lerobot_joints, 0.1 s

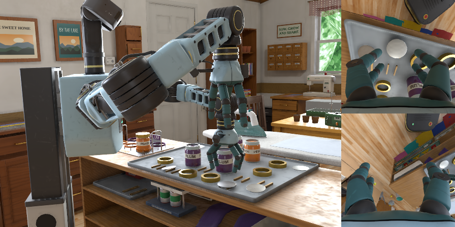R joints 129 76 -97 114 -68 114 132, 368 -333 314, 0 0 -100, 0 100 0, 112, tips 19 -66 131, 19 66 131, -19 66 131, -19 -66 131. L joints 88 17 -95 85 89 -85 27, 477 16 85, -1 1 -100, -75 66 2, 65, tips 18 41 131, 19 -41 131, -19 -40 131, -19 40 131. Torso joints 701. Base. Camera 112 -1116 445, 15 98 -14, 99 -16 -4
{"right_j1.pos": 129.3, "right_j2.pos": 76.2, "right_j3.pos": -97.5, "right_j4.pos": 114.5, "right_j5.pos": -67.8, "right_j6.pos": 113.5, "right_j7.pos": 132.3, "right_grip.pos": 100, "right_thumb_x.pos": 18.6, "right_thumb_y.pos": -65.9, "right_thumb_z.pos": 131.1, "right_index_x.pos": 18.6, "right_index_y.pos": 65.8, "right_index_z.pos": 131.2, "right_middle_x.pos": -18.6, "right_middle_y.pos": 65.7, "right_middle_z.pos": 131.2, "right_ring_x.pos": -18.6, "right_ring_y.pos": -65.7, "right_ring_z.pos": 131.2, "left_j1.pos": 88.0, "left_j2.pos": 16.6, "left_j3.pos": -94.8, "left_j4.pos": 85.2, "left_j5.pos": 88.9, "left_j6.pos": -85.2, "left_j7.pos": 27.4, "left_grip.pos": 58, "left_thumb_x.pos": 18.5, "left_thumb_y.pos": 40.7, "left_thumb_z.pos": 130.8, "left_index_x.pos": 18.6, "left_index_y.pos": -40.8, "left_index_z.pos": 131.1, "left_middle_x.pos": -18.6, "left_middle_y.pos": -40.4, "left_middle_z.pos": 131.2, "left_ring_x.pos": -18.6, "left_ring_y.pos": 40.5, "left_ring_z.pos": 130.9, "t1.pos": 700.9, "forward.pos": 0.0, "left.pos": 0.0, "turn_left.pos": 0.0}

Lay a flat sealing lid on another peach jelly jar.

{"right_j1.pos": 129.3, "right_j2.pos": 76.3, "right_j3.pos": -97.5, "right_j4.pos": 114.5, "right_j5.pos": -67.8, "right_j6.pos": 113.5, "right_j7.pos": 132.3, "right_grip.pos": 100, "right_thumb_x.pos": 18.6, "right_thumb_y.pos": -65.8, "right_thumb_z.pos": 131.2, "right_index_x.pos": 18.6, "right_index_y.pos": 65.7, "right_index_z.pos": 131.2, "right_middle_x.pos": -18.6, "right_middle_y.pos": 65.7, "right_middle_z.pos": 131.2, "right_ring_x.pos": -18.6, "right_ring_y.pos": -65.7, "right_ring_z.pos": 131.2, "left_j1.pos": 86.0, "left_j2.pos": 15.7, "left_j3.pos": -95.7, "left_j4.pos": 83.9, "left_j5.pos": 86.8, "left_j6.pos": -82.8, "left_j7.pos": 23.5, "left_grip.pos": 58, "left_thumb_x.pos": 18.4, "left_thumb_y.pos": 40.7, "left_thumb_z.pos": 130.8, "left_index_x.pos": 18.6, "left_index_y.pos": -40.5, "left_index_z.pos": 131.1, "left_middle_x.pos": -18.6, "left_middle_y.pos": -40.7, "left_middle_z.pos": 131.2, "left_ring_x.pos": -18.6, "left_ring_y.pos": 40.7, "left_ring_z.pos": 130.8, "t1.pos": 701.0, "forward.pos": -0.1, "left.pos": 0.0, "turn_left.pos": 0.0}
